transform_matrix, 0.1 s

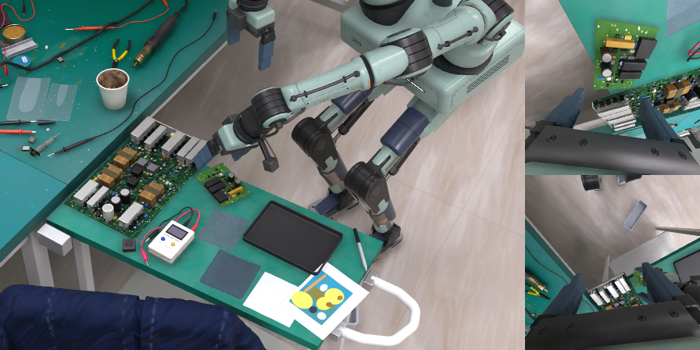R 427 -49 223, 0 0 -100, 0 100 0, 94. L 567 31 48, 22 -45 -87, 96 -6 27, 89. Camera 1402 1055 1402, -47 -50 -73, -77 64 6
right matrix: -1.000 -0.001 0.000 0.427 -0.001 1.000 0.000 -0.049 0.000 0.000 -1.000 0.223; gripper: 0.094
left matrix: 0.170 0.961 0.219 0.567 0.892 -0.055 -0.449 0.031 -0.420 0.272 -0.866 0.048; gripper: 0.089

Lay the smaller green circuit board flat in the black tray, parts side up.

left matrix: 0.170 0.961 0.219 0.573 0.892 -0.056 -0.449 0.032 -0.419 0.272 -0.866 0.027
